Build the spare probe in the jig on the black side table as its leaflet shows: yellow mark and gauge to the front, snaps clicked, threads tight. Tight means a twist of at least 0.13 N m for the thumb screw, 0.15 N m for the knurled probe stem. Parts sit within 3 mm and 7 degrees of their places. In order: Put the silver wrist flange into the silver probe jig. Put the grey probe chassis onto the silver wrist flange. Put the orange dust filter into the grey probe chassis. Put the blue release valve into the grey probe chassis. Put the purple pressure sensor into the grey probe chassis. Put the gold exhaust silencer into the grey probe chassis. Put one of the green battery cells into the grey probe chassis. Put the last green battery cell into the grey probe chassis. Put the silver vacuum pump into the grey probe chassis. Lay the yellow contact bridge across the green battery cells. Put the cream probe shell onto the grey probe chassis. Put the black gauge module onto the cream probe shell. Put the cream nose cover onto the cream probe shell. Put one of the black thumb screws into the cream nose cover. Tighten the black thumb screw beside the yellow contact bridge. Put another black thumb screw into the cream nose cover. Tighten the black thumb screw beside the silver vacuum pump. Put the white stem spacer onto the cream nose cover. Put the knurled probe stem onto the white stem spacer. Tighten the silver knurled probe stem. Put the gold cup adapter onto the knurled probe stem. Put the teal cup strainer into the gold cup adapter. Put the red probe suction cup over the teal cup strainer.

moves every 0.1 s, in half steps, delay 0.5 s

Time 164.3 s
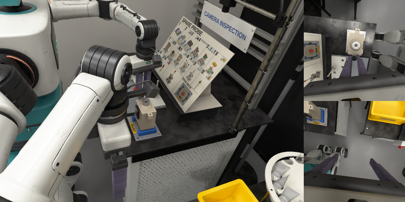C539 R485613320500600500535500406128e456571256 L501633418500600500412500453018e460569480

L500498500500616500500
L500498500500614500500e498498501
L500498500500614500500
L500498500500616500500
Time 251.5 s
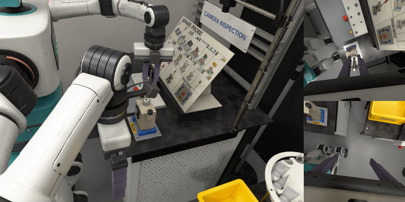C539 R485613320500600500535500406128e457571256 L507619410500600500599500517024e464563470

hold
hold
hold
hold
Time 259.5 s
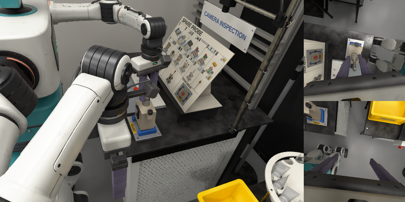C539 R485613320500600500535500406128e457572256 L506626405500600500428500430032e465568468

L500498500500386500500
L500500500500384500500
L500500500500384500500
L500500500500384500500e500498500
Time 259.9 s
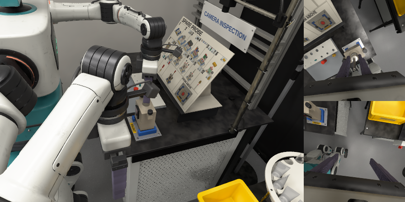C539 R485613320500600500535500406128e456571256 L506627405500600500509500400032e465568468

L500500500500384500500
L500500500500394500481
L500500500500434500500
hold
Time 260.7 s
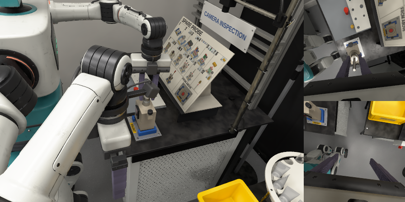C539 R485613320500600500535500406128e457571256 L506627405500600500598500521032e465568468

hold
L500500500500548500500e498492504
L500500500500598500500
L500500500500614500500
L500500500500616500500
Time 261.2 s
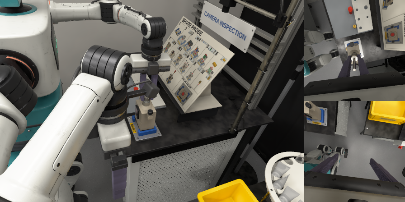C539 R485613320500600500535500406128e457571256 L506626405500600500597500525024e465568468

L500500500500616500500e500500500
L500500500500616500500
L500500500500616500500
L500500500500616500500e500498500
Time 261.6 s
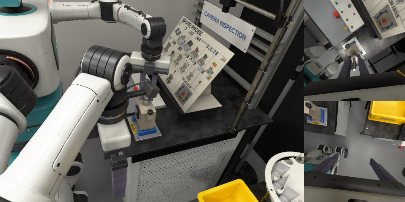C539 R485613320500600500535500406128e457571256 L506626405500600500598500478024e465567468

L500500500500616500500
L500500500500616500500
L500500500500616500500
L499500498500614500500e500496500
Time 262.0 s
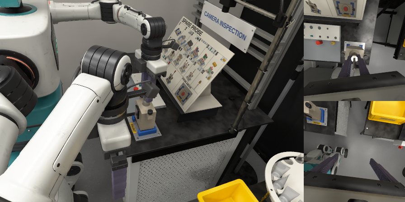C539 R485613320500600500535500406128e457571256 L506627405500600500544500410024e465568468

L499500498500614500500
L500500500500616500500
L500500500500616500500
L500500500500616500500
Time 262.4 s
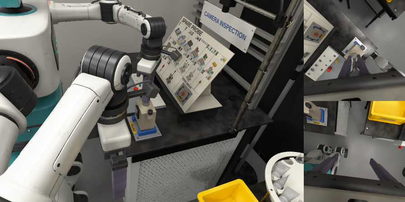C539 R485613320500600500535500406128e457571256 L506627405500600500458500409024e465568468

L500502500500616500500e501496497
L500502500500616500500
L500502500500616500500
L500502500500616500500
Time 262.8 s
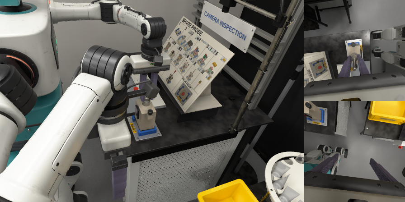C539 R485613320500600500535500406128e456571256 L506627405500600500403500474024e465568468

L500502500500616500500e500494500
L500502500500616500500
L500502500500614500500
L500502500500614500500
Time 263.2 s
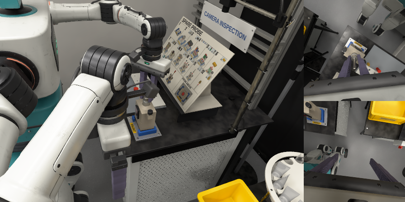C539 R485613320500600500535500406128e457572256 L506627405500600500419500559024e465568468

L500502500500616500500
L500502500500608500510e500496500
L500502500500566500508
L500502500500522500500
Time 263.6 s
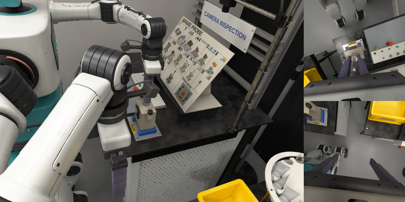C539 R485613320500600500535500406128e457571256 L506627405500600500495500600024e465568468

L500502500500504500500
hold
hold
L500498500500490500500
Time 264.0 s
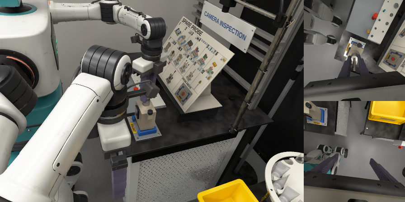C539 R485613320500600500535500406128e457571256 L506627405500600500568500573024e465568467

L500498500500450500500
L500500500499408498500
L500500500499388498500
L500500500500384500500e500498500
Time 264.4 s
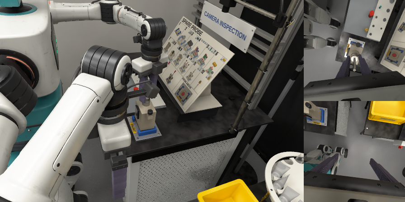C539 R485613320500600500535500406128e456571256 L506627405500600500572500570032e465568467

L500500500500384500500
L500500500500384500500
L500500500500384500500e501496497
L502500499500386500500
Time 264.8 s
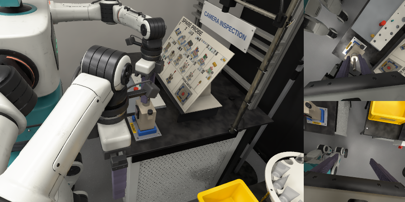C539 R485613320500600500535500406128e456571256 L506627405500600500531500595032e465569468

L500500500500386500500
L500498500500384500500
L500500500500384500500e500496500
L500500500500384500500
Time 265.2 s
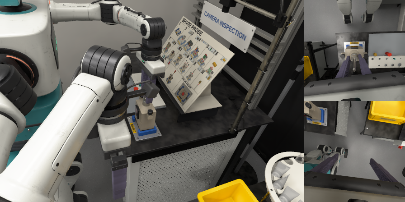C539 R485613320500600500535500406128e456571256 L506627405500600500446500584032e465569468

L500500500500384500500
L500502500500386500500e500500500
L500500500500386500500
L500500500500384500500e498496504
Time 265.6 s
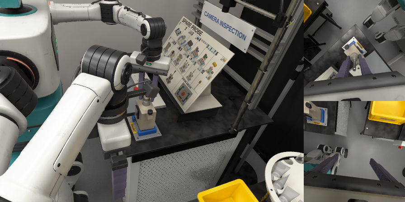C539 R485613320500600500535500406128e457571256 L506627405500600500401500512032e465569468

L500500500498384501500
L500500500500384500500
L500500500500384500500e501498497
L500500500500386500500
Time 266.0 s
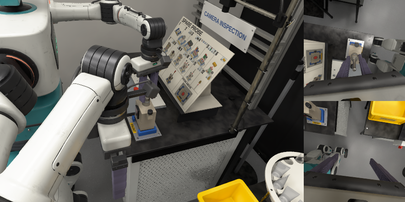C539 R485613320500600500535500406128e456571256 L506627405500600500428501431032e465568468

L500498500500386500500
L500498500499384498500
L500502500499384498500e499496503
L500500500498384501500
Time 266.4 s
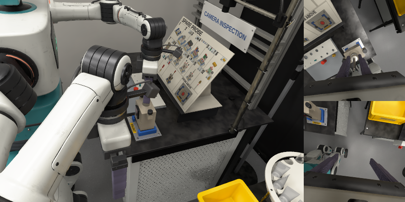C539 R485613320500600500535500406128e456570256 L506627405500600500509500400032e465568468

L500500500498384501500
L500500500500392500481
L500500500500434500500
L500500500500478500500
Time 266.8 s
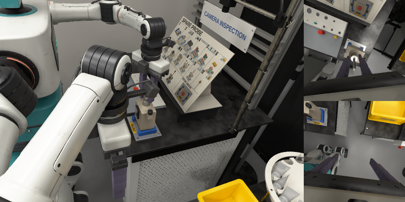C539 R485613320500600500535500406128e457572256 L506627405500600500583500444032e465569467

hold
L500500500
hold
hold
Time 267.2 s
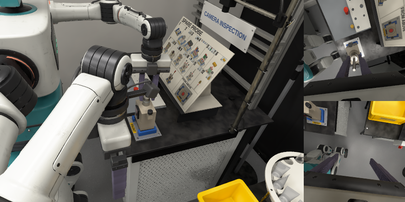C539 R485613320500600500535500406128e457571256 L506627405500600500598500521032e465568468

hold
L500500500500550500500e498492504
L500500500500600500500
L500500500500614500500
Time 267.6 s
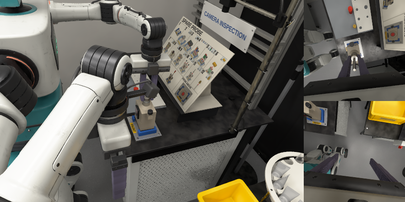C539 R485613320500600500535500406128e457571256 L506627405500600500597500525024e465569468

L500500500500614500500
L500500500500616500500e500500500
L500500500500616500500
L500500500500616500500
L500500500500616500500e500500500
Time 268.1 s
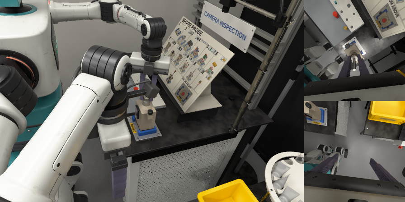C539 R485613320500600500535500406128e457571256 L506627405500600500597500477024e465568468

L500500500500616500500
L500500500500616500500
L500500500500614500500e500498500
L500500500500614500500
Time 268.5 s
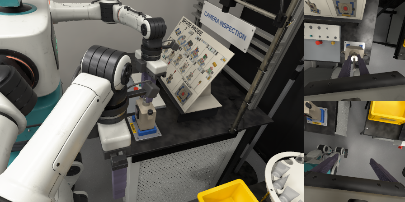C539 R485613320500600500535500406128e457571256 L506627405500600500544500410024e465568468

L500502500500616500500
L500500500500616500500
L500500500500616500500e501496497
L500500500500616500500
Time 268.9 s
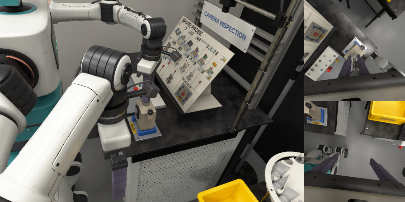C539 R485613320500600500535500406128e456571256 L506627405500600500468500405024e465569468

L500502500500616500500
L500502500500616500500e500498500
L500502500500616500500
L500502500500616500500
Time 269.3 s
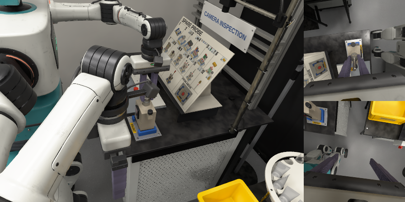C539 R485613320500600500535500406128e456570256 L506627405500600500403500475024e465569468

L500502500500614500500
L500502500500614500500e500496500
L500502500500616500500
L500502500500616500500
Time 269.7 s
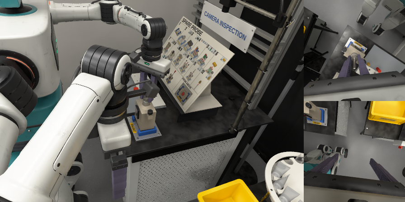C539 R485613320500600500535500406128e457571256 L506627405500600500419500559024e465569468

L500502500500616500500
L500502500500608500510
L500502500500566500508e500496500
L500502500500522500500
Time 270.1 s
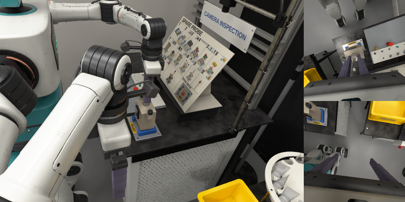C539 R485613320500600500535500406128e457571256 L506627405500600500495500600024e465569468

hold
L500500500500492500500
L500498500500452500500
L500498500500410500500
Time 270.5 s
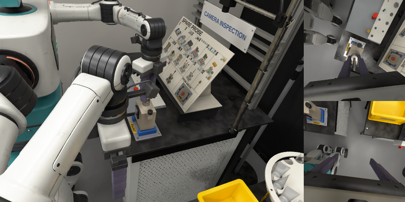C539 R485613320500600500535500406128e457571256 L506627405500600500569500573024e465569468

L500500500500390500500
L500500500500386500500e500498500
L500500500500386500500
L500500500500388500500
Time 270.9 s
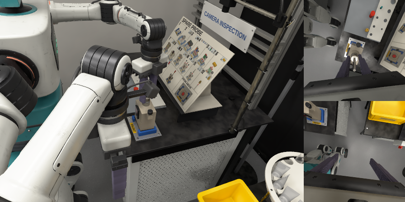C539 R485613320500600500535500406128e457571256 L506627405500600500566500575032e465569468

L500500500500388500500e500498500
L500500500500386500500
L500500500500386500500
L500500500500388500500e500498500
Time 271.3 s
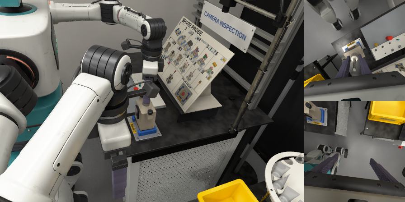C539 R485613320500600500535500406128e457571256 L506627405500600500490500599032e465569468

L500500500500388500500
L500500500500388500500
L500500500500388500500e500498500
L500500500500386500500
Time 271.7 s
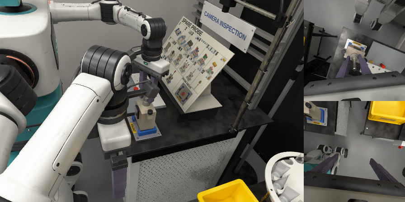C539 R485613320500600500535500406128e456571256 L506627405500600500417500556032e465569468

L500500500500386500500
L500500500500396500481e501498497
L500500500500436500500
L500500500500478500500
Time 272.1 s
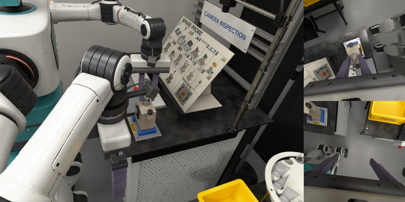C539 R485613320500600500535500406128e456571256 L506627405500600500403500474032e465569468

hold
hold
hold
hold
